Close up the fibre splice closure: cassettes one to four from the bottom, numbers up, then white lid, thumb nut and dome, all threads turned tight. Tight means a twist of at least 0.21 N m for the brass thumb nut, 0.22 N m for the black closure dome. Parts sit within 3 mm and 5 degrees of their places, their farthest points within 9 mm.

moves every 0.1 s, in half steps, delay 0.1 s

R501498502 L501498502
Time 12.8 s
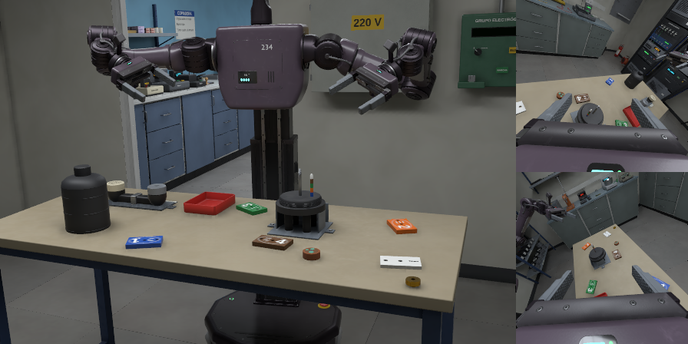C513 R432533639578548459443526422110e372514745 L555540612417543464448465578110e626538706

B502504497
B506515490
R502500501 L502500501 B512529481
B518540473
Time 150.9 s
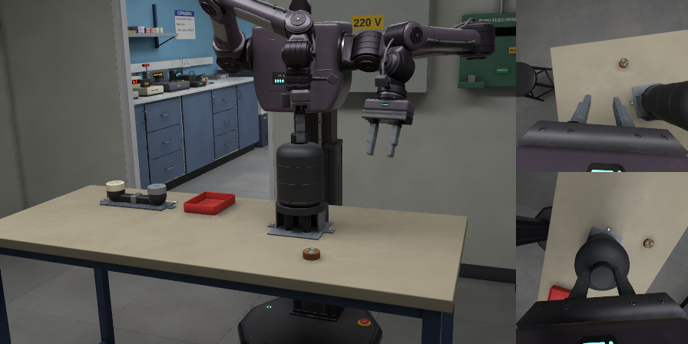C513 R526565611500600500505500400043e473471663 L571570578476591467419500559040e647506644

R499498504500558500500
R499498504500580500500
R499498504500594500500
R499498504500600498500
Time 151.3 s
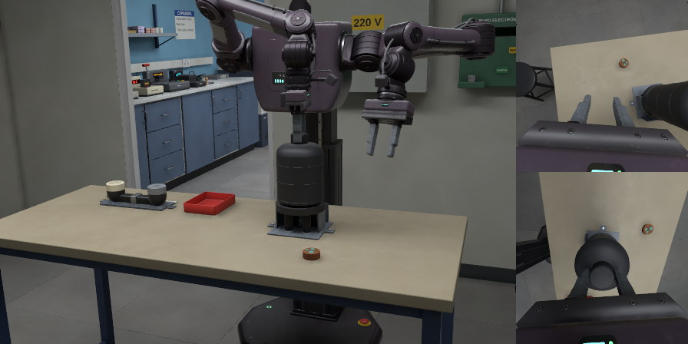C513 R526565611500600500459500409043e471475660 L571570578476591467419500559040e647506644

R499498504500600498500e499510494
R499498504500600498500e506498499
R499498504500600498500e504504497
R499498504500600498500e504504497
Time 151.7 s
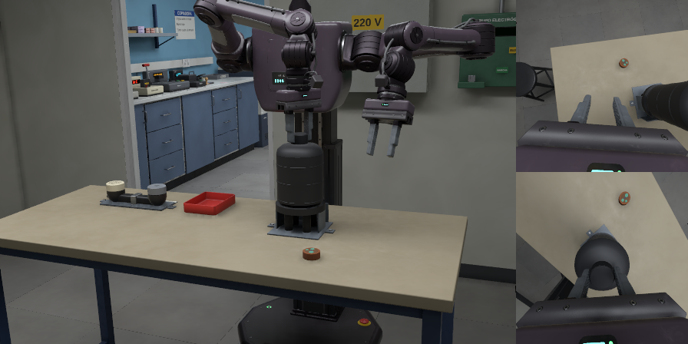C513 R526565611500600500407500464043e470476659 L571570578476591467419500558040e647506644

R501498504500602498500e504504497
R501498504500602498500e506502497
R501498504500600498500e506500499
R501498504498600498500e504504497
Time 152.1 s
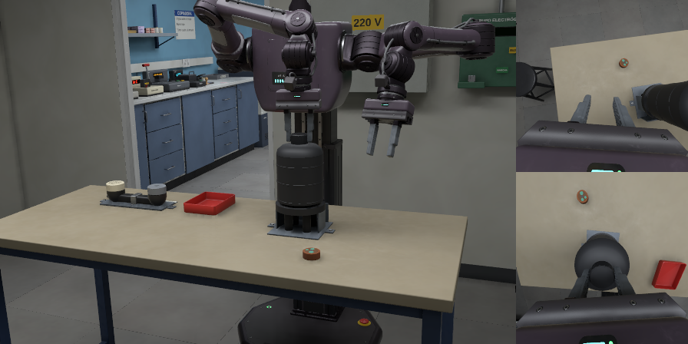C513 R525565611500600500408500539043e471476660 L571570578476591467419500559040e647506644

R501498504498602500500e504504497
R501498504500602498500e504504497
R501498504500600498500e504502499
R501498504498600498500e506500499
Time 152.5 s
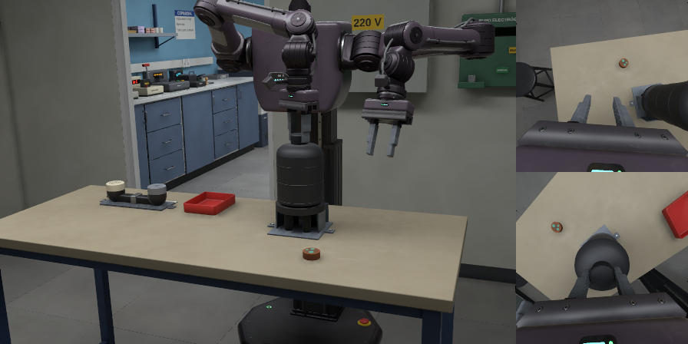C513 R525565611499600500462500592043e471477659 L571570578476591467419500559040e647506644

R501498504498600498500e503506495
R500498502498602500500e504504497
R500498502498602500500e506498501
R500498502498600500500e504500499
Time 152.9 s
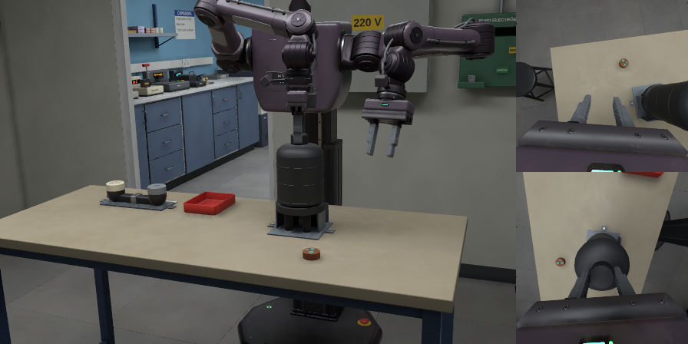C513 R525565611499600500538500593043e471477659 L571570578476591467419500559040e647506644

R500498502498600500500e504500499
R500498502498602500500e502506498
R500500502498600500512e504504497
R500500502498586500500
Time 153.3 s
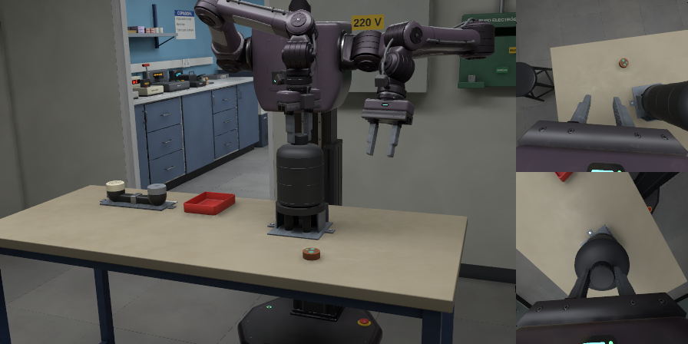C513 R525566611500600501592500540043e471477659 L571570578476591467419500558040e647506644

R500498502498568500500e499512494
R498498502498538500500
R496500503500512500500
R496500503500502500500
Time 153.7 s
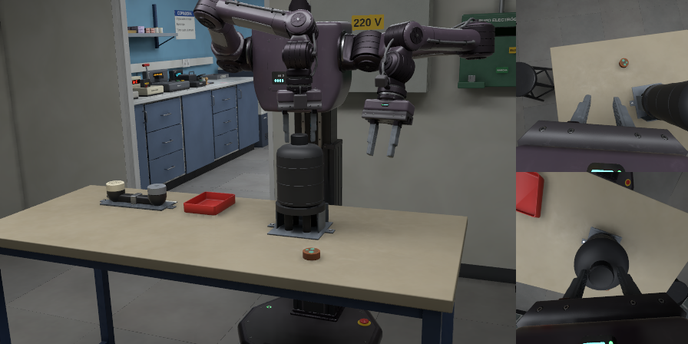C513 R526566611500600500600500500055e470479658 L571570578476591467419500558040e647506644

hold
R499498504
hold
hold
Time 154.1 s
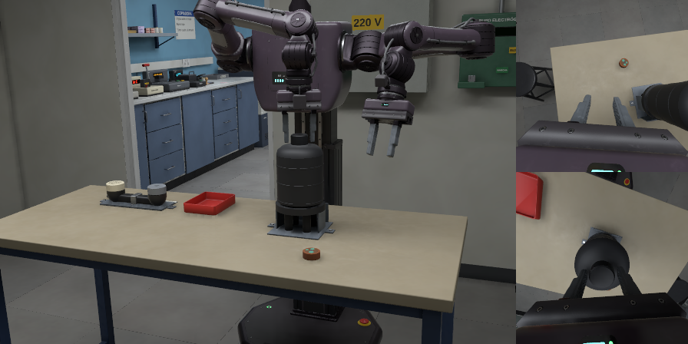C513 R526566611500600500600500500055e470479658 L571570578476591467419500559040e647505644

hold
R498500502500470500500
R498500502498436500500
R499498504498414498500e512476512
R499498504500400498500
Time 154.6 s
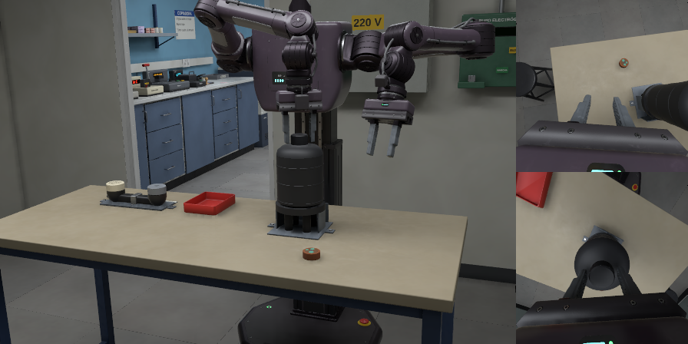C513 R526566611500600500592500540055e471475660 L571570578476591467419500559040e647506644

R499498504500392500500
R500498502500392500500e525474514
R498498502500392500500
R499498504498390500500
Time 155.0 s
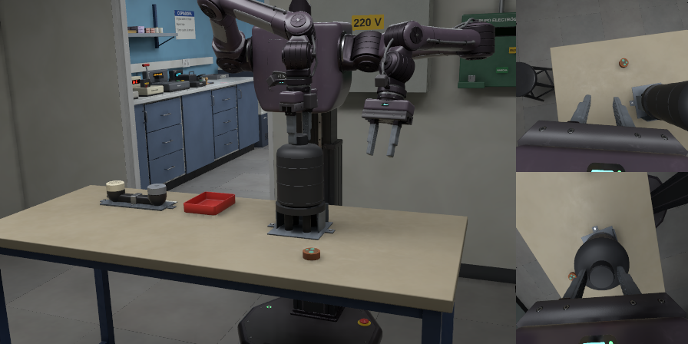C513 R526566611500600500543500591055e475469664 L571570578476591467419500559040e647506644

R498498502498390500500
R498498502500392500500e529474517
R499498504500392500500
R499498504498392500500e516492507
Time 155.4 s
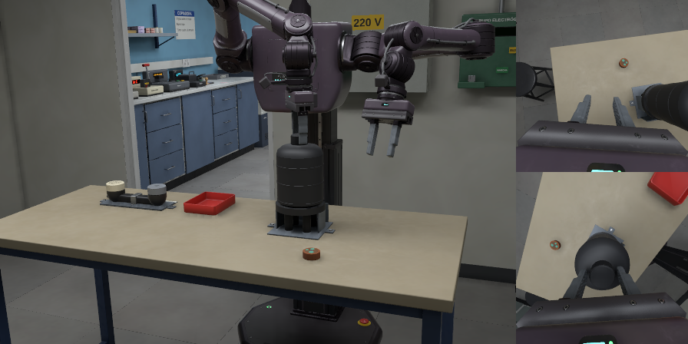C513 R526566611500600500452500588055e480463668 L571570578476591467419500559040e647505644

R498500502498392500500e503506495
R498500502500392500500e503506495
R498498502500392500500e504504497
R498498502500390500500e503504495
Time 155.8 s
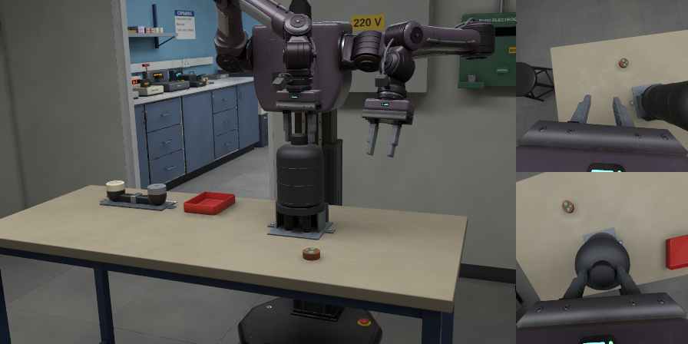C513 R526566611500600500403500524055e480463668 L571570578476591467419500559040e647506644

R498498502500390500500e504502497
R499498504498392500500e504504497
R499498504498392500500e504502499
R498498502500392500500e506502497
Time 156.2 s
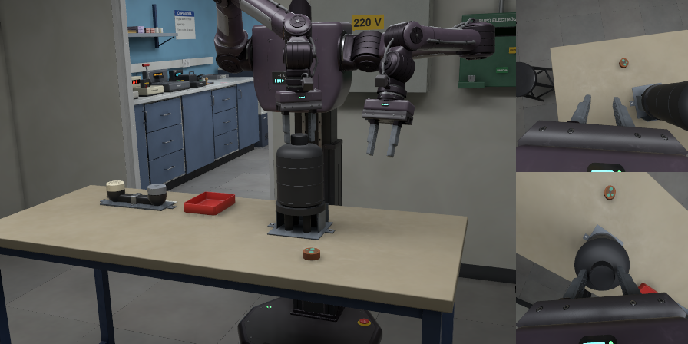C513 R526566611500600500417500444055e480463668 L571570578476591467419500559040e647506644

R498500502500392500500e503506495
R499500504500390500500e503506495
R499498504500390500500e504504497
R498498502500394500478e503504495
